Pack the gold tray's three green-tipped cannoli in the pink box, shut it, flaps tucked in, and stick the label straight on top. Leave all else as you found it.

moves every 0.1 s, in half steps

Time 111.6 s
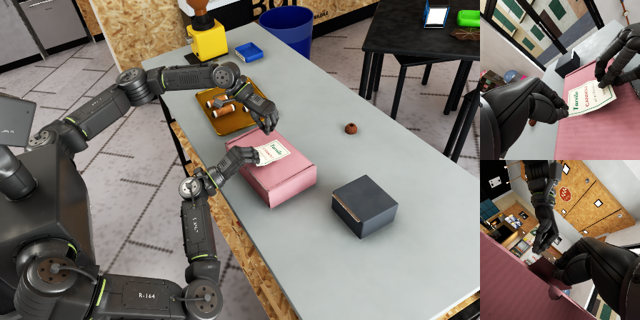C545 R486679432579542544537409521000t513534604i518542605m503542605r490538601l477540592e449694332 L497674451516598488419520556000t513465604i518457606m503459605r489457602l477456591e400642481

R497508497 L522526457
L518530464
L513530473
L507528483
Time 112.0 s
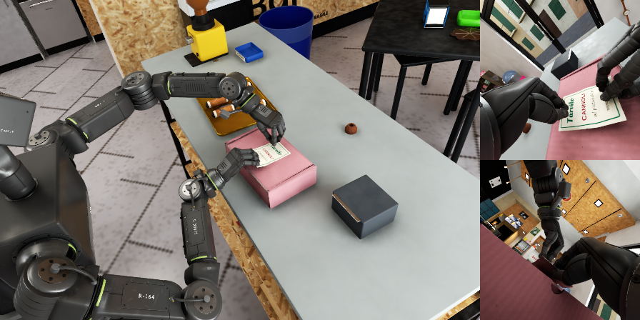C545 R486680432579542544537409521000t514533604i518542605m503542605r490539602l477540592e448695332 L502679444516598488419520556000t513465604i518457606m503459605r489457602l477456591e404644478

L504526489
L500516494
Lt501494498i499505498
Lt502489496i499508497m500503499
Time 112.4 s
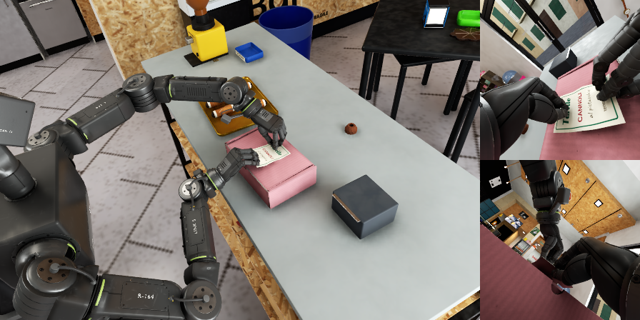C545 R486680432579542544537409521000t514533604i518542605m503542605r490539602l477540592e448695332 L502682443517598488419521555000t512465604i518457606m503459605r489457602l477456591e404645477

Rt500513495m501497498r500497498 Lt502486494i499509496m500503498
hold
Rt500509497i499494498m500498499r500498499 Lm501503498
R499498497t500503499i499498499m500499500r501500500 L501508498
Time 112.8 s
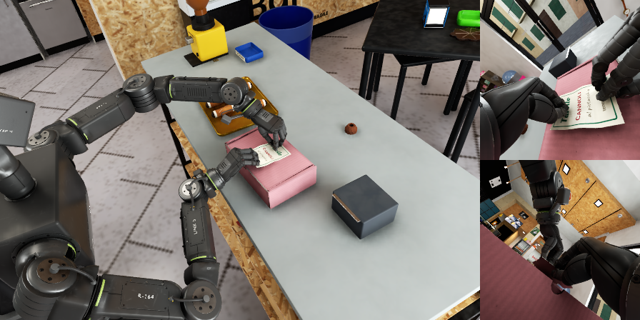C545 R486680432579542544537409521000t513533604i518542605m504542604r489538601l477540592e448695332 L502682443517598488419521555000t512462603i518457605m503459605r489457602l477456591e405645477

Rt500499500i500501500m499500500r500501501 L499510497
R499496497t500499500m500501500r500502500l500502500
R497494497t500499500i500503501m500503500r500503500l500503500
R497492497t500499499i500504501m500504500r500504500l500503500
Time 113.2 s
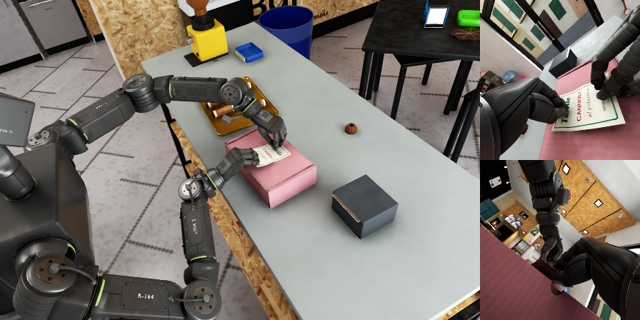C545 R486680432579542544537409521000t513530605i518542605m503543605r490540601l477541592e448695332 L502682443517598488419521555000t512462603i518457606m504459605r489457602l477456591e404645477

R497492497t500495499i500509500m500507500r500508501l500506500
R497492497t500491499i500513500m500508500r500509500l500512500
R495492494t499491500i500512501m500507501r500508500
R494492494t499493500i500506500r500508500l500506500
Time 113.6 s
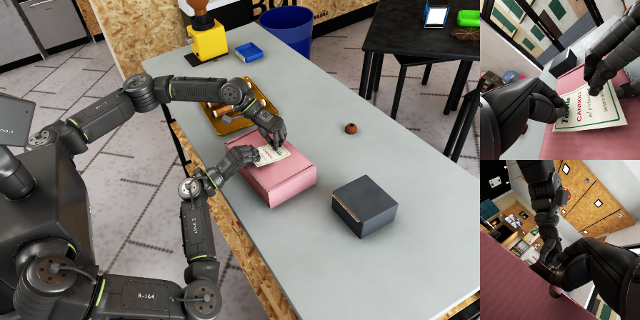C545 R486679432579542544537409521014t513524604i518551606m503551604r490548602l477550592e449695332 L502682443517598488419521555000t512462603i518457606m504459604r489457602l477456591e404645477

Rt499495500l500504500
hold
R495496496t498499500r500501500
R493498496
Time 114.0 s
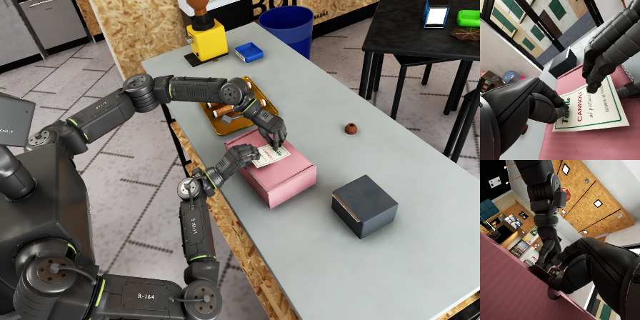C545 R485678431579542544537409521023t513518604i518554606m503553605r490554602l477555592e449694332 L502682442517598488419521555000t512461603i518457606m504459604r489457602l477456591e404645477

Rt498501500
Rt499502499
Rt499502499
Rt500503500
